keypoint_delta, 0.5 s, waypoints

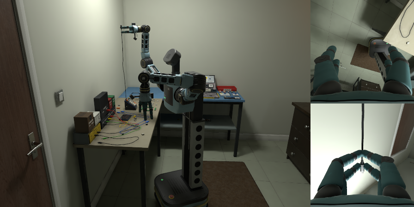R -278 -10 1961, -87 3 -49, 49 0 -87, 0, tips 19 -5 128, 19 5 128, -19 10 130, -19 -10 130. L -64 467 1220, 0 100 0, -30 0 95, 112, tips 19 66 131, 19 -66 131, -19 -66 131, -19 66 131. Base. Camera 1600, 0 31 95, 100 1 0

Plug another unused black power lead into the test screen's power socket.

R502500511499499500499499500t500526482i500463467m500458463r500543464 L500500500 B504509500
